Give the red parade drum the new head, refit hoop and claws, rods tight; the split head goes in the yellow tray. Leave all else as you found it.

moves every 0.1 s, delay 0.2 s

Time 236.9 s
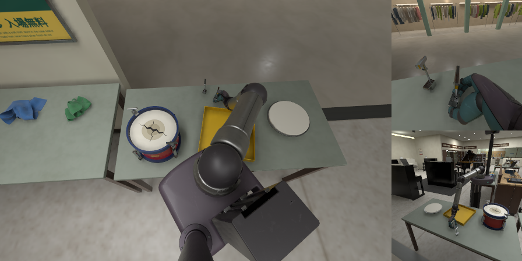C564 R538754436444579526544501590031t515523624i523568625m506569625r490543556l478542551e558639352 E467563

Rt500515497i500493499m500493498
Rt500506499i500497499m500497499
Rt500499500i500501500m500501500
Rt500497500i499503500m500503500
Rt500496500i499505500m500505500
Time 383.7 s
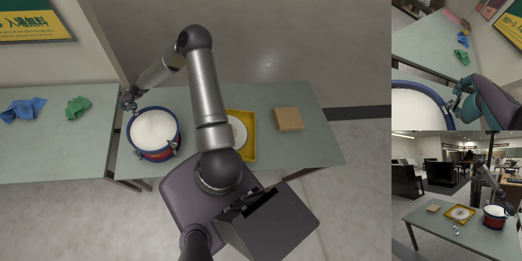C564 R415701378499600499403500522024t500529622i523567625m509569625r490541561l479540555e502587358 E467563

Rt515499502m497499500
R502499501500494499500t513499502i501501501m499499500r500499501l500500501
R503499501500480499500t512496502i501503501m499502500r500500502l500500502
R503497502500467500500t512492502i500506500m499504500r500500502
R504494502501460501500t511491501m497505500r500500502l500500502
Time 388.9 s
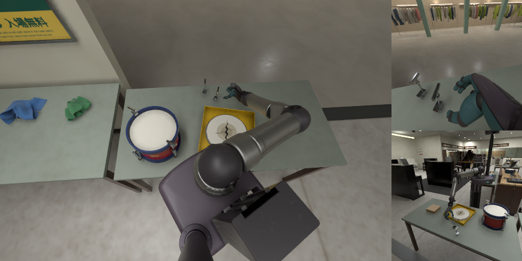C564 R553732429444579525543502590050t515515624i523579625m507580625r490540566l479539560e589636324 E467563

Re494483515
Re489471525
Re482460536
Re475454544
Re467450549
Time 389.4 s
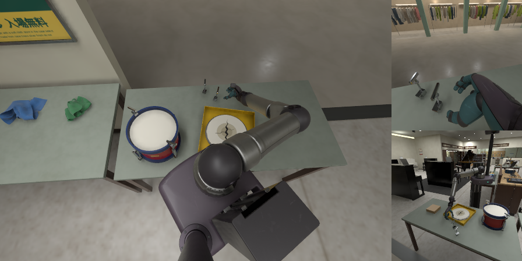C564 R554733429446580526545502589050t515515624i523579625m507580625r490540566l479539560e588634326 E467563

R489501500e460462551
R482515504e460488542
R476528508
R471537510
R472538510
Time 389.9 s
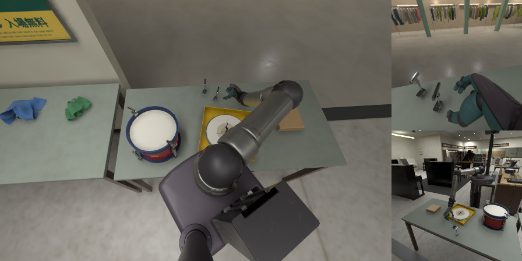C564 R551735430444579525543502590050t515515624i523579625m507580625r490540566l479539560e575624343 E467563

R476533509
R481526507501501500500
R484522506
R486518505t500506500i500495500m500495500
R489514504
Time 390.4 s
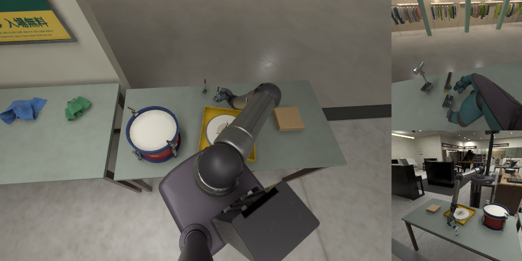C564 R542749434444579525543502590050t515515624i523579625m507580625r490540566l479539560e566636347 E467563

R492509502t500505500i500495500m500495500
Rt500504500i500496500m500495500
Rt500503500i500496500m500495500
Rt500503500i500496500m500495500
Rt500504500i500496500m500495500
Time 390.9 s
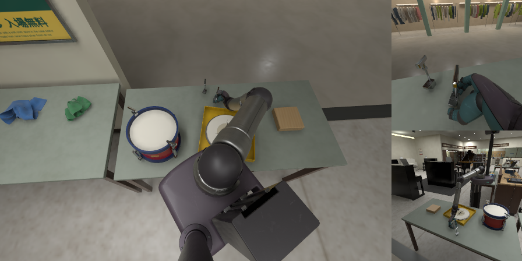C564 R538754435444579526544501590036t515521624i523573625m507572625r490540566l479539560e563641348 E467563

Rt500499500i500496500m500501500
R500499499t500504499i500499500m500499499l500500499
Rt501511498i500497499m500495498r500500498l500500498
Rt501517496i499494498m499492498r500500497l501500497
Rt501517496i499493498m499492498r500500497
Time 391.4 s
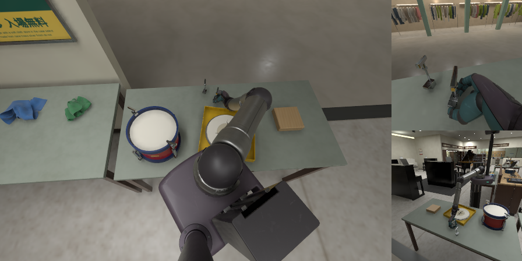C564 R538754435444579526544501590033t515522624i524570626m507570625r490540566l479539559e563641348 E467563

Rt501517496i499492498m499491498r500500497l501500497
Rr500500497
Rr500500497l500500498
Rm500492497r500500497l500500498
R499499499
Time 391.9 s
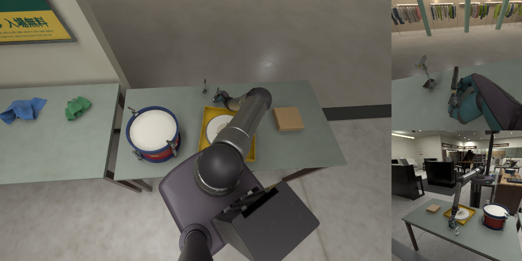C564 R538754435444579526544501590031t515524624i523569625m506569625r490540561l479539555e563641348 E467563

Rr500501498l500501498
R498499499
hold
Rr499501498l500501499
hold
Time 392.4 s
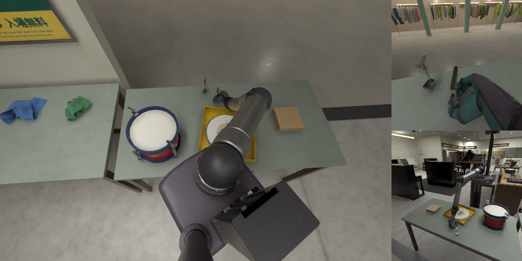C564 R538754435444579526544501590031t515523624i523569625m506569625r491541558l479540552e563641348 E467563

hold
R500493498r500502499l500501499
R500487498
R500479499
R500475499
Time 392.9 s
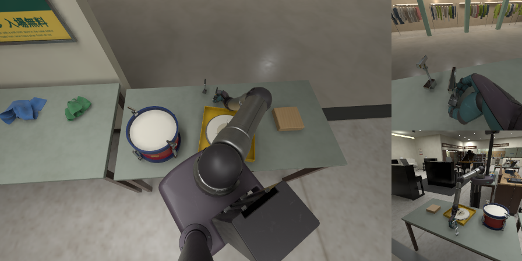C564 R538752435444579526544501590031t515523624i523569625m506569625r490543556l478541551e563639348 E467563

R500473499
R500475499
R500480499
R500485499
R500489498
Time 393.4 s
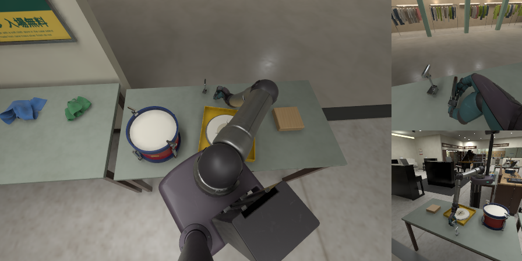C564 R538743435444579526544501590031t515523624i523569625m506569625r490543556l478542551e566630349 E467563

R500489499
R500485499
R500480499
R500483499
R499489498
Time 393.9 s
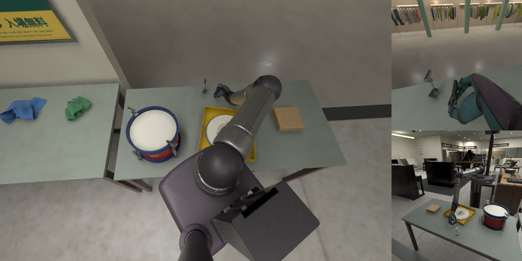C564 R538738435444579526544501590031t515523624i523569625m506569625r490543556l478542551e566625350 E467563

hold
hold
hold
R483489487500501500500
R467479475500503500500
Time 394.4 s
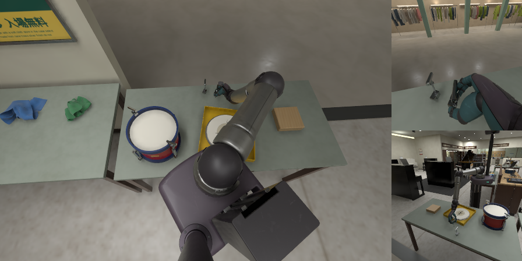C564 R538736435444579526544501590031t515523624i523569625m506569625r490543556l478542551e567622350 E467563

R454471465500505500500
R451469461500506499500
R451469460500506499500
R452469459500506499500
R451469459500506500500
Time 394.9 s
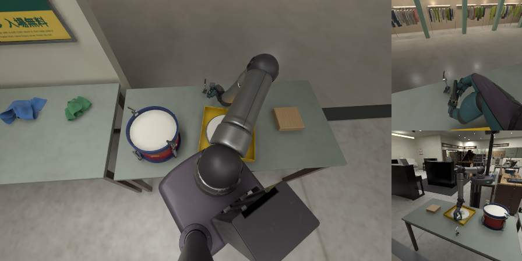C564 R522726424446579529549501587031t515524624i523569625m506569625r490543556l478542551e554605356 E467563

R450469459500506500500
R449469460500506500500
R449469460500506500500
R449469460500505500500
R449469460500505500500
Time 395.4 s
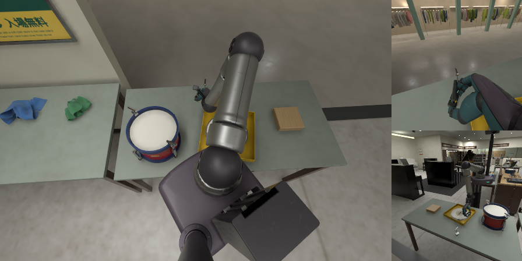C564 R502714408449579534556501583031t515524624i523569625m506569625r490543556l478542551e537590359 E467563

R449469460500505500500
R449469460500506500500
R451471461499506500500
R454475463499505500500t500517496
R462485468500504500500
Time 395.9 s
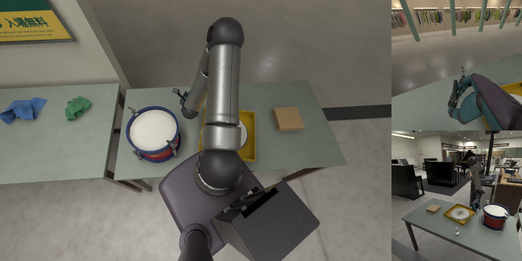C564 R482702393452579538563501578031t515523624i523569625m506569625r490543556l478542551e519580357 E467563

R470496474
R479509480
R487516486
R493514491
hold
